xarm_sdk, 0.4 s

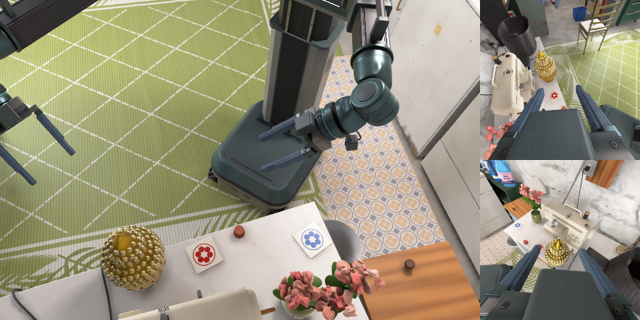R 916 -79 487, 11 76 -64, 99 -15 0, 80. L 650 267 481, 42 -61 -67, -82 -57 0, 65. Camera 1041 439 1170, -43 -26 -86, -54 84 2
right.set_servo_cartesian([915.6, -79.5, 486.9, 179.9, -50.0, 81.6])
right.set_gripper_position(850)
left.set_servo_cartesian([649.8, 267.2, 480.7, 179.9, -47.9, -55.2])
left.set_gripper_position(691)

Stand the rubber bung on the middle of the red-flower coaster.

right.set_servo_cartesian([915.6, -78.7, 466.5, 179.9, -49.9, 81.6])
left.set_servo_cartesian([650.5, 267.4, 460.3, 179.9, -47.8, -55.2])
